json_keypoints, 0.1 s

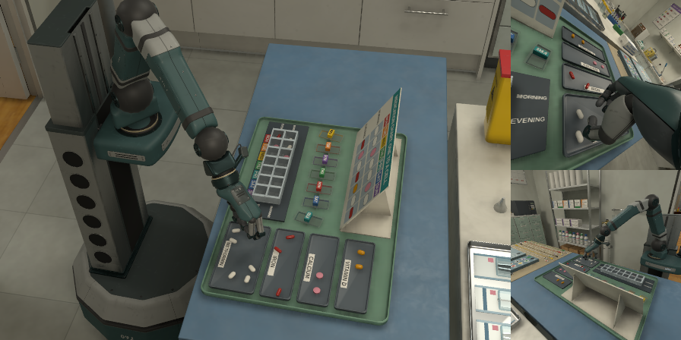R 481 -376 37, -3 -5 -100, 78 -63 1, 13, tips 17 27 106, 17 67 107, 7 44 74. Base. Camera 780 -1377 1275, -19 69 -70, 97 23 -3
{"arm": {"points": [484.0, -370.7, 156.6, 468.2, -365.9, 36.6, 493.7, -386.6, 37.0], "thumb": [17.0, 27.3, 106.5], "index": [17.3, 66.6, 107.4], "middle": [6.6, 43.8, 74.2]}, "base": [0.0, 0.0, 0.000]}

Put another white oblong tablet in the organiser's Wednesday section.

{"arm": {"points": [478.2, -413.7, 154.4, 461.4, -411.3, 34.4, 486.5, -433.2, 35.1], "thumb": [17.0, 27.4, 106.5], "index": [17.3, 66.6, 107.3], "middle": [6.6, 44.0, 73.6]}, "base": [0.1, 0.0, -0.001]}
